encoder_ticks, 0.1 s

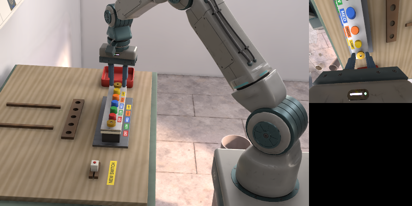R joints 36 41 -18 87 14 55 40, 447 -427 963, 0 0 -100, 99 -14 0, 30. Torso joints 545. Base. Camera 378 915 1661, -3 -87 -50, -100 1 5
2453,2514,1839,3035,2212,2670,2503,30,545,0,0,2048

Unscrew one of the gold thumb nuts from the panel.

2400,2531,1758,3035,2281,2680,2795,30,545,0,0,2048
